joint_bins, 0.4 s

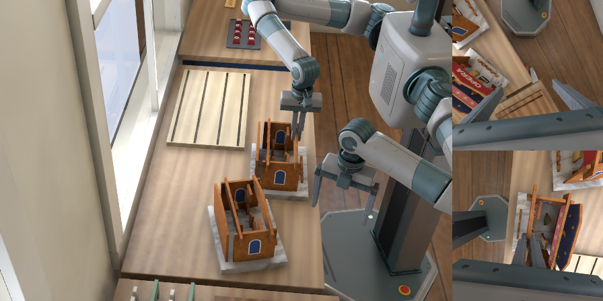R joints 101 11 -101 124 -87 76 34, 406 28 176, 0 1 -100, 97 -23 0, 7. L joints 101 84 -87 130 -80 100 -79, 399 446 257, 0 0 -100, -81 58 0, 128. Torso joints 723. Base. Camera 878 1407 1343, -13 -75 -65, -99 15 3

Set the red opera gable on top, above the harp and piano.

127 127 123 128 125 124 128 0 128 128 128 128 128 128 128 255 128 128 128 128
